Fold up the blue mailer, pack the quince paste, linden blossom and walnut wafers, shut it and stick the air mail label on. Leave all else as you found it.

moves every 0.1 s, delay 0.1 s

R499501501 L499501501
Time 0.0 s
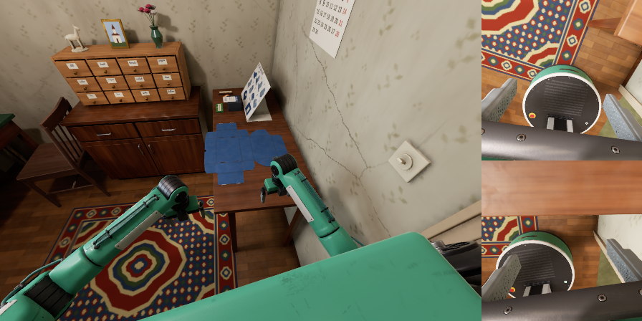C549 R537679355499600500596501528110e582649279 L448676327500600499596500527110e386630258 E485548

B500501499
B501503497
B503507494
B504511490
B506515487
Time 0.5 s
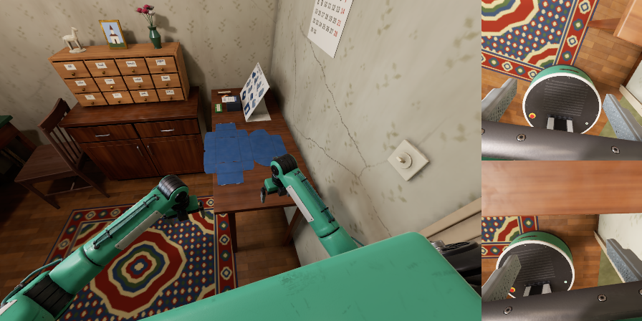C549 R537679355499600500596501528110e582649279 L448676327500600499596500527110e385630258 E485548

B507518484
B508522481
B510525478
B511528475
B513531471
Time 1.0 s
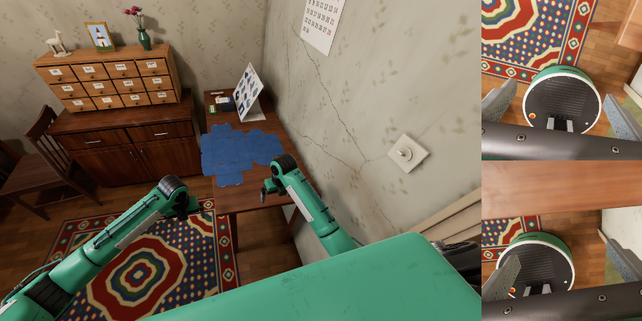C549 R537679355499600500596501528110e582649279 L448676327500600499596500527110e386630258 E485548

B514535468
B515537466
B516540464
B518544461
B519547458
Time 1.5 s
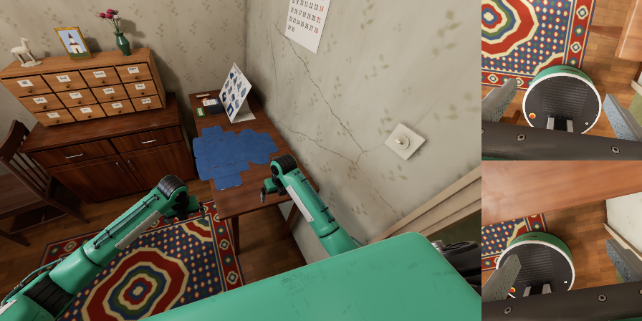C549 R537679356499600500596501528110e582649279 L448676327500600499596500527110e386631259 E485548

B520550456
B521553455
B523554452
R500503503 B524555449
B525557446
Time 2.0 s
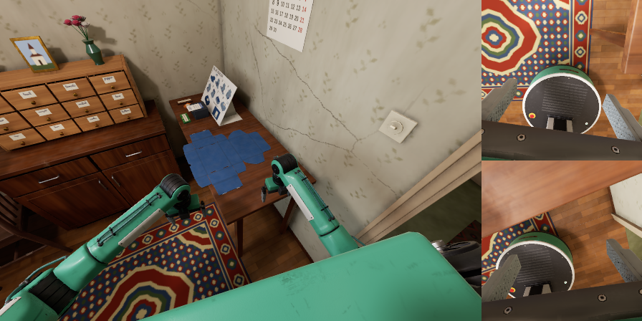C548 R539679358499600500596501528110e584649281 L450676329500600499596500527110e389631261 E485548

B527560444
B528562442
B527563443
B527565441
B528566440
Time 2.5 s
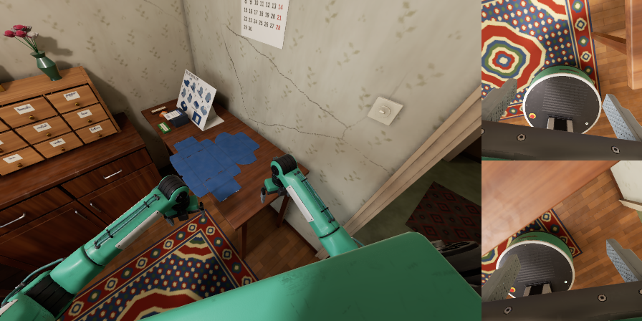C549 R538679356499600500596501528110e583649279 L449676327500600499596500527110e387631259 E485548

B530568439
B531568439
B530568437
B529569436
B530570436
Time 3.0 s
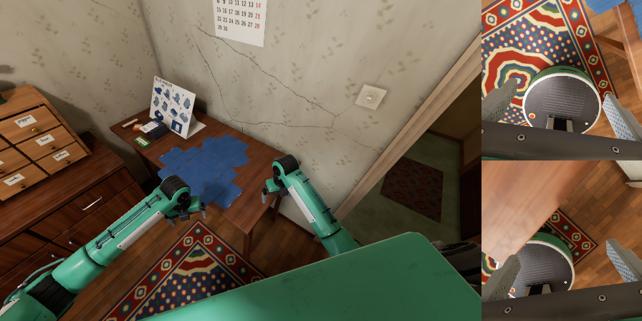C549 R540679354499600500596501528110e585649277 L450676326500600499596500527110e389631257 E485548

B530570436
B531570436
B531571435
B531571435
B530570436
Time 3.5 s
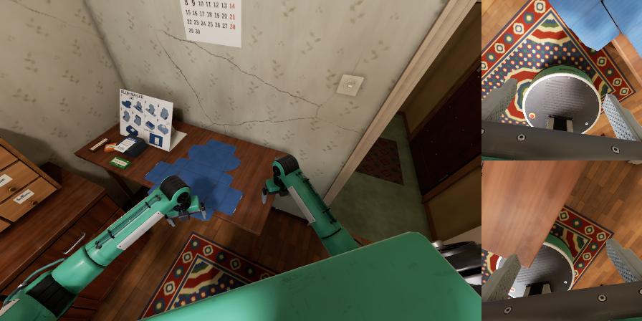C549 R540680354499600500596501528110e586649277 L451676326500600499596500527110e389631257 E485548

B530568438
B530568438
B529567438
B528566439
B528565441
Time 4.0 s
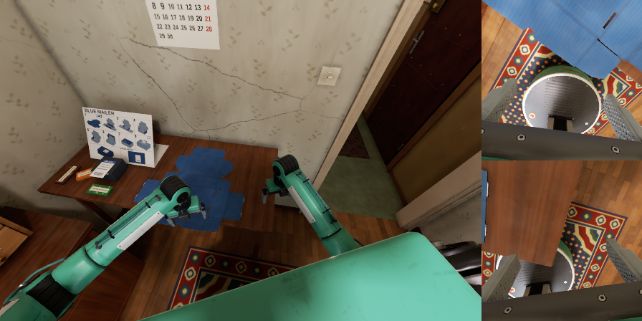C549 R540679354499600500596501528110e586649277 L451676326500600499596500527110e390631257 E485548

B527564443
B527562444
L500501499 B526560445
B525558447
B523556449
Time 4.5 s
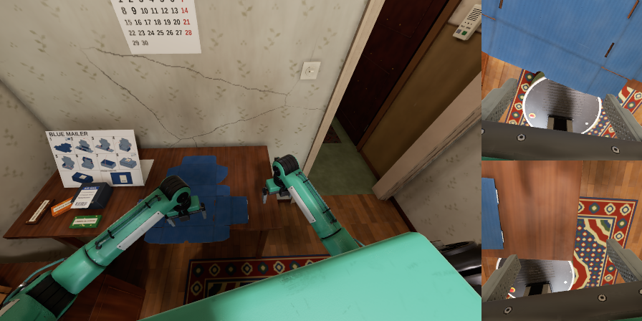C549 R540679354499600500596501528110e586649276 L451676326500600499596500527110e390631257 E485548

B523554451
B521551453
B520549455
B519547458
B518544461
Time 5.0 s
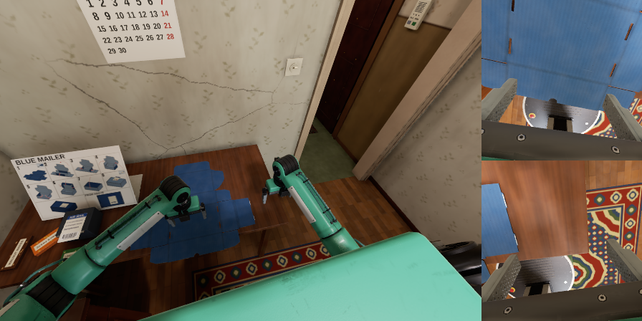C549 R540679354499600500596501528110e586649277 L451676326500600499596500527110e389631257 E485548

B517540463
B516538466
B514535469
B512531472
B511528474
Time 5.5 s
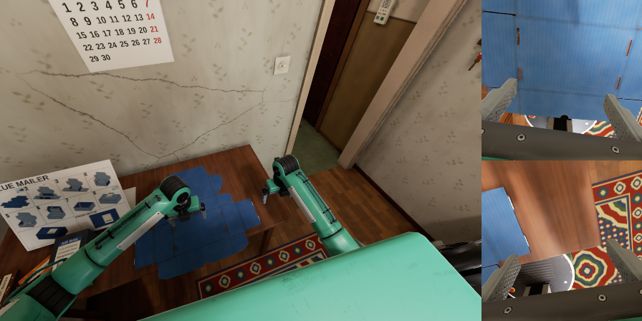C549 R540679354499600500596501528110e587649276 L451677326500600499596500527110e390631257 E485548

B510525477
B508521481
B507518484
B506515487
B504511490
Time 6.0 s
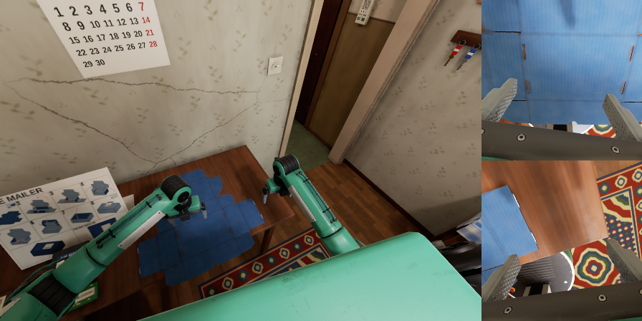C548 R541679356499600500596500528110e588649280 L452676328500600499596500527110e392631261 E485548

B503507493
hold
hold
hold
hold
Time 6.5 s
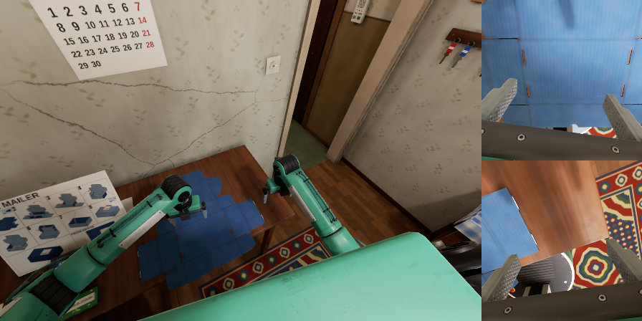C548 R541679356499600500596501528110e587649280 L452676328500600499596500527110e391631261 E485548

hold
hold
E510502
E536507
E569513
E599519
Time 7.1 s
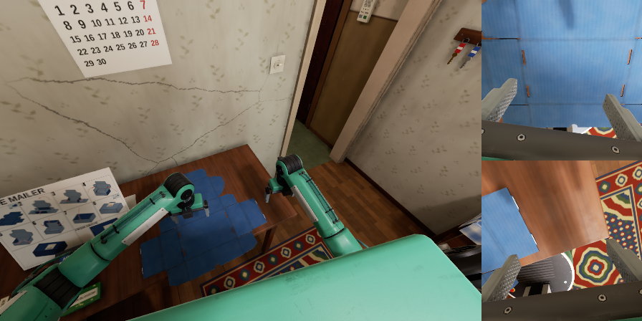C549 R551679353499600500598501520110e591649273 L459676332500600499598500519110e394631269 E489549

E613522
E608521
E583516
hold
hold
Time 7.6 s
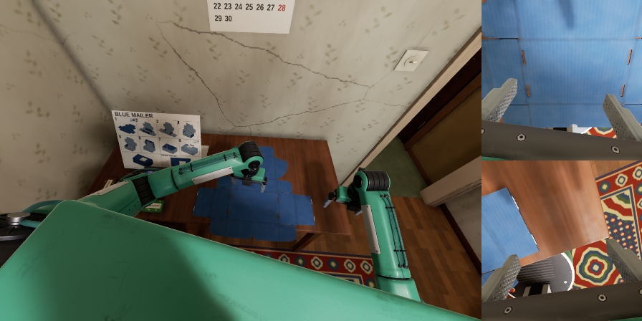C555 R607677313500600500595501469110e602647224 L517674340500600499595500468110e429629319 E519554

hold
hold
hold
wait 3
L500503503501500500500e494496503
L496506509504499500500e488490508
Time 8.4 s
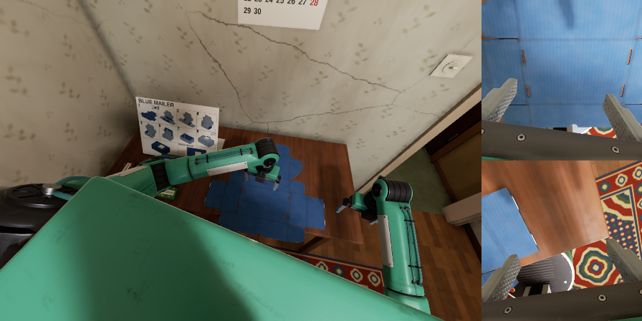C556 R611676309500600500593501464110e601646220 L522674340500600499593500463110e433628323 E522555

L491510516507499499500e481482514
L485514521508498499500e474475519
L477517526509497498500e469467522
L468518529509497498500e464462521
L460518530508496498500e461458519
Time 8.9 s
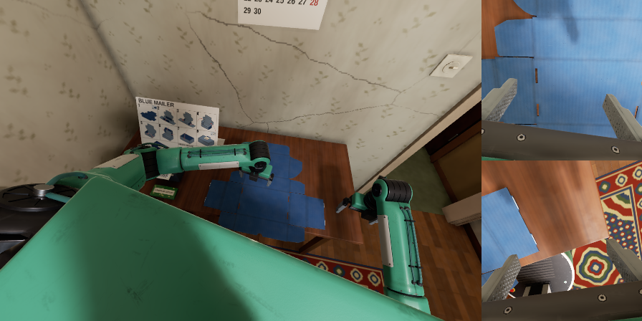C556 R611676309500600500593501464110e601646219 L513680350502599514594503467110e421614333 E522555

L454518528507495497500e460456515
L452516525505495497500e461457510
L452513521504494497500e465462505
L457510516502494498500e470469501
L467508511501496498500e476476499
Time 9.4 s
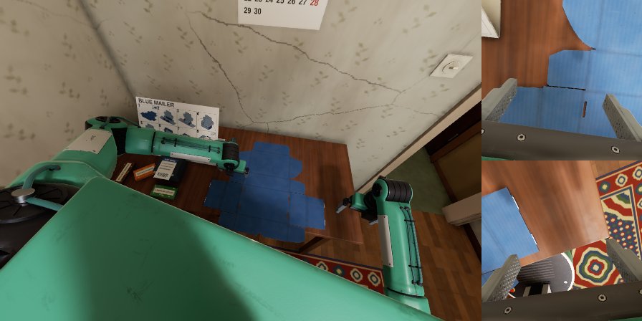C556 R611676309500600500593501464110e601646219 L488688363504597525597501477110e403594338 E522555

L480505507501497499500e484485498
L491502503e491492498
L498501501
hold
L502502501
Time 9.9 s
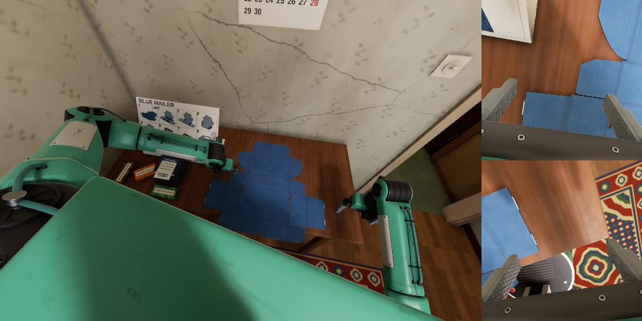C556 R611677309500600500593501464110e601646219 L480689365505596526598500481110e400590337 E522555

hold
R500502502
R497501507501499500500e501500504
R492501516503498499500e505498508
R487500525504497499500e508495513
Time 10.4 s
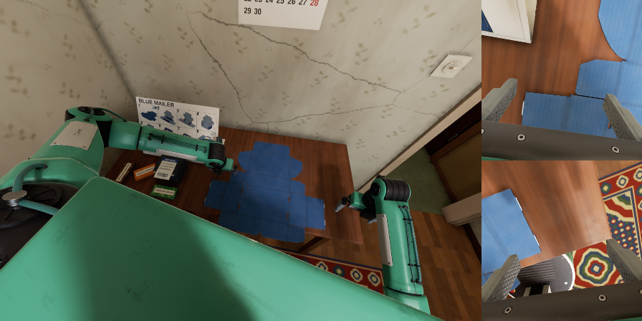C556 R609676312500600502594501466110e603646221 L480689365505597526598500481110e400590338 E522555

R481500533506496499500e511493518
R475501538507495499500e514491522
R471502539507494499500e516488525
R469503538507494499500e517485527
R468505536507495499500e518483527
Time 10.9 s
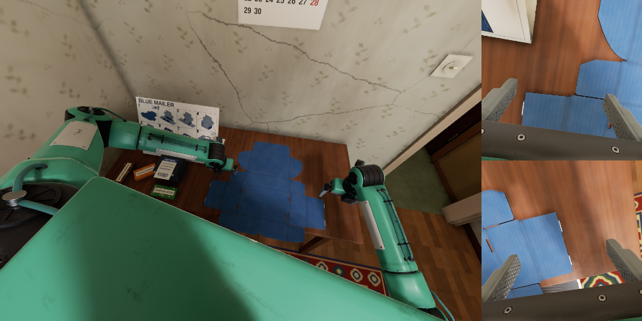C556 R595676330502599514597501475110e610640233 L480689365505597526598500481110e400590337 E522555

R469508531507495500500e520481527
R474511526506496500500e520479526
R479514521505497499500e519478525
R484516515504498499500e518477524
R490517511e517477521
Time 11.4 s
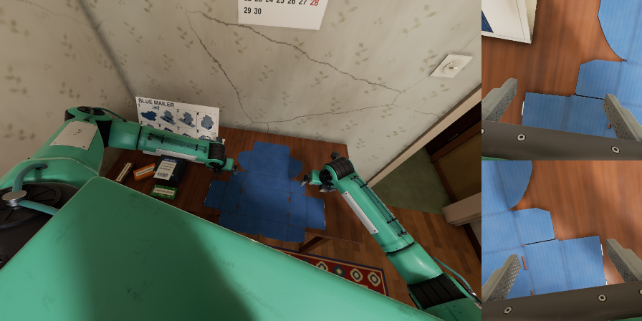C556 R581682343504597523598501481110e621629247 L480689365505597526598500481110e400590337 E522555

R496516507502499500500e514479518
R501515504e512482514
R503513502501500499500e509485512
R505510502e507488509
R504507501500501500500e504493506
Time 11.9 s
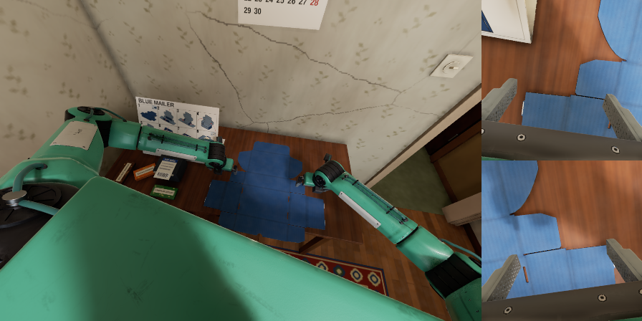C556 R580688345505597526598500481110e627620253 L480689365505597526598500481110e400590337 E522555

Re501497503
hold
hold
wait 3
R502503501
hold
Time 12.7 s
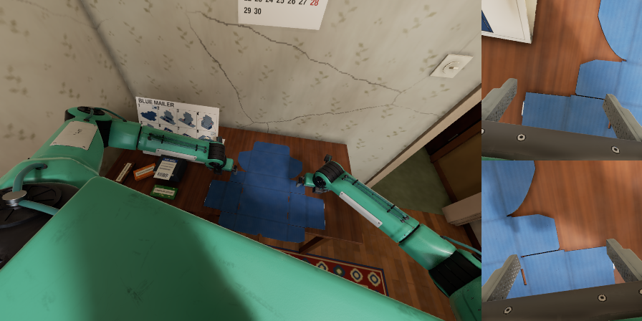C556 R581689345505597525598500480110e627619254 L480689365505597526598500481110e400590337 E522555

R502503501
hold
hold
R501502501500500500460 L501502500500500500460
R502506502500500500460 L502506501500500500460
R503511503500500500460 L503511502500500500460
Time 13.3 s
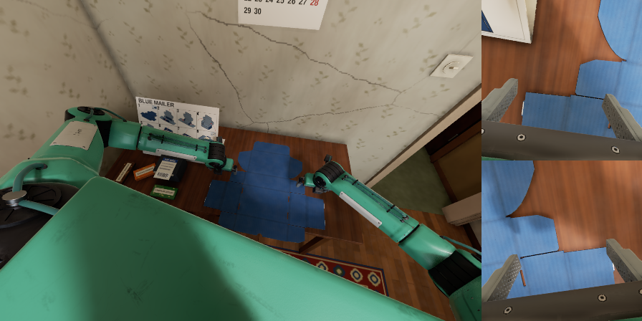C556 R581690345505597525598500480089e627619254 L480689365505596526598500481087e400590337 E522555

R504514503500500500460 L504513502499500500460
R504513503500500500460 L504513501499500500460
R504513503500499500460 L504513501500500500460
R504513503500499500473 L504513501500500500476
R503513503 L504513502
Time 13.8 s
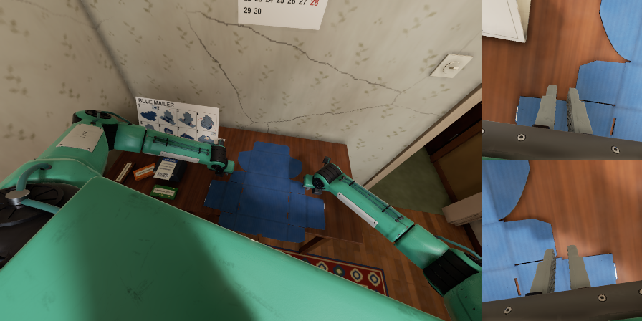C556 R582696347505597525598499481000e625621254 L482696365505597525598500481000e403594337 E522555

R503513503 L504513502
R503513503 L504514502
R503513503 L504513502e504503501
R503513502 L503513502e504503501
R503514501 L503513501e503504499
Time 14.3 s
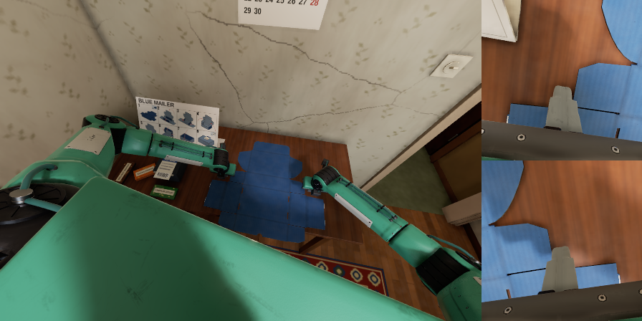C556 R584702348505597525598500481000e622622255 L483702366505597525598500481000e407597338 E522555

R502514501 L502513500
R501512501 L501512500
R501509501 L500509501
hold
hold
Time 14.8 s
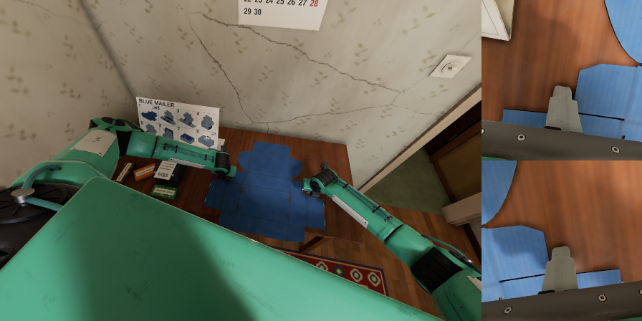C556 R584705350505596526598500481000e621624257 L484706367505596526598500481000e409599338 E522555

R495506502 L506504500
R490502503 L511501499
R489498503 L512501499
R494493502 L505500500
R495487502
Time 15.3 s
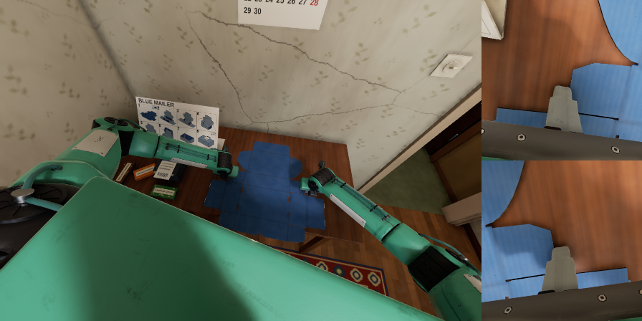C556 R582704349506597525598499481000e620623256 L485705366504597525598501481000e410600338 E522555

R493484502e504494504
R490483503e503494505
R487483503e500496506 L505501499500500499500
R483484504e497497507
R479486505500500503500
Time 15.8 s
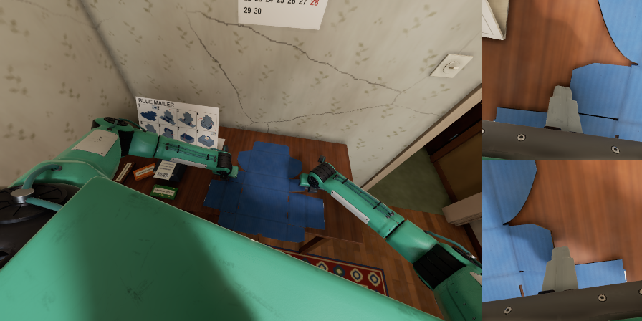C556 R578695349506597525598498481000e622621259 L485705366504597525598501482000e410600338 E522555

R474491506501498507500
R470498507503497512500
R472503507503496516500
R472506506504495518500
R472512506504495518500
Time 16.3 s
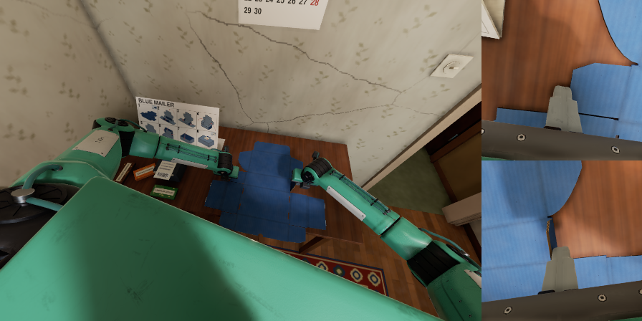C556 R564691352487595528598517486000e619624258 L486705366505597525598500481000e410600338 E522555

R473518505503495517500
R478522505502497511500
R483524504
R491519503
R497513501
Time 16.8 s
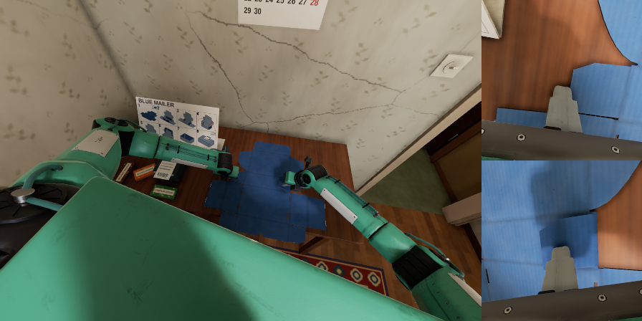C556 R551701355468590530593536492000e611629258 L486705366505597525598500481000e410600338 E522555

hold
R501501500500500499500
R501485500498502494500e504492508
R502467501497504488500
R503458501497504485500
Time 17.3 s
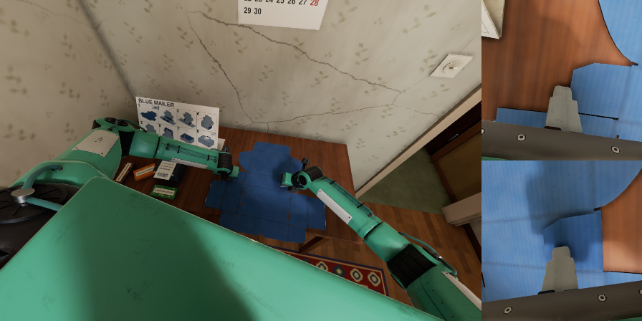C556 R551697354474592530595530490000e612626261 L486705366505597525598500481000e410600338 E522555

R503465500497504484500
R502490501496505483500
R501517501496505484500
R501535500498503490500
R502541500e483508504 L501501501
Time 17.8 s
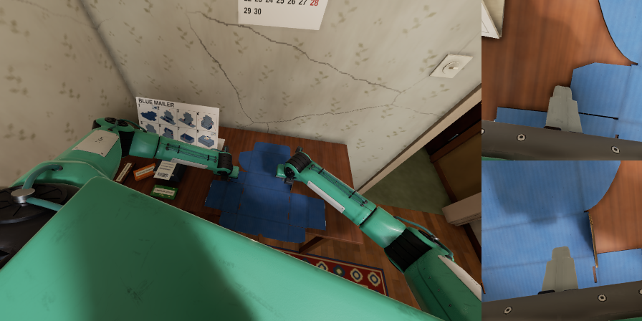C556 R551691355504597526598501481000e606625268 L486706366505597525598500481000e410600338 E522555

R502539500
R502531500
R501518500 L502502500
R501509500 L504501500
L505498500
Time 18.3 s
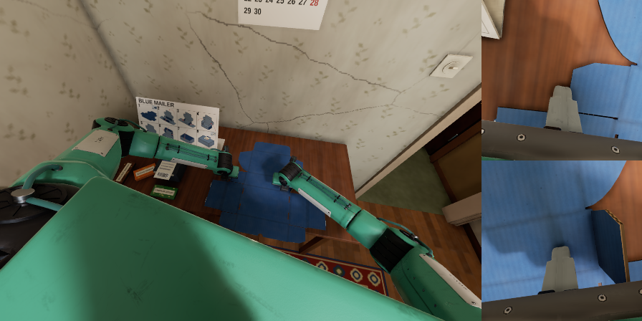C556 R552704355505596526598500481000e603627268 L486705366505597526598500481000e411600338 E522555

L506494500
L508490500
L509487499
L512484499e497491504
L515484498e499490505
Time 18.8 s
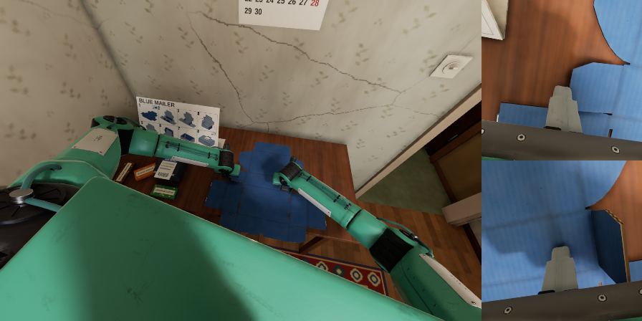C556 R552704355505596526598500481000e603627269 L488700366504597526598501482000e411597340 E522555

L520484497
L523486496500500498500
L524489497499501494500
L524492497498503489500
L527499496497505485500
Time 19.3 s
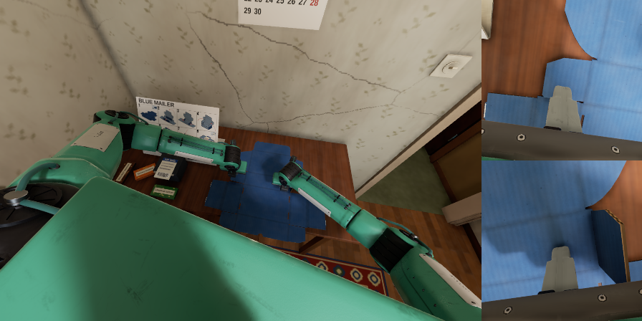C556 R552704355505596526598500481000e602627269 L497692364510596525598495480000e412596341 E522555

L530505495496505483500
L531512495496505482500e497508494
L530518495496505483500e501510495
L524523496498503489500
L518524497
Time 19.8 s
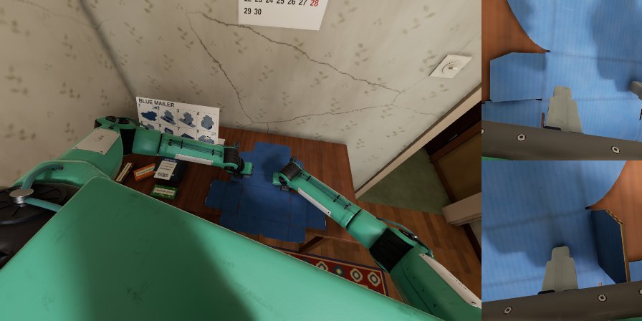C556 R552704355505596526598500481000e603627269 L513696361540590517590465473000e414602339 E522555

L511519499
R501507500 L506512500
R501497500 L502507501
R501484500499500500500 L501501501500500501500
R501466497498500500500 L500484501501498507500
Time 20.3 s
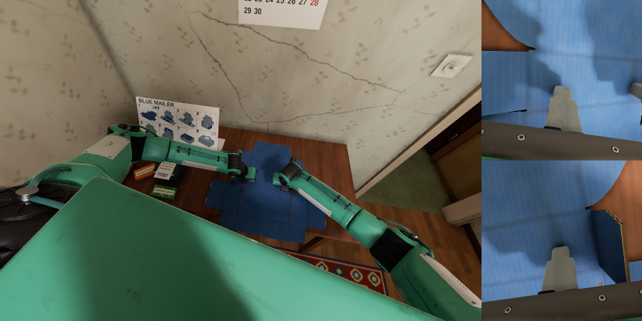C556 R552702354505597525598500481000e604626268 L516703360541589517589464473000e417605337 E522555

R502457490496500501500e517486503 L498466501502497513500e500481511
R506459482495500502500 L497456501503496515500e503475515
R510468474495500502500 L494458498503496515500e502477513
R515484464495500501500 L483474483500497512500e491484505
R518497457495500501500 L471491467496499508500e477491496
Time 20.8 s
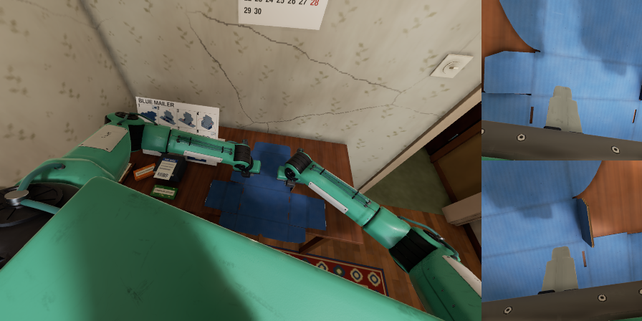C556 R554683345503598519598500481000e616622263 L513684359520595522596485477000e418596342 E522555

R520506454494500501500 L464501458494499505500e470495491
R519511455494500501500 L464505458494499505500e471496490
R520517457495500501500 L465512461494500505500e474499488
R521523458495500501500 L465518463493500505500e475502486
R521525459495500501500 L465523465493499505500e477503486
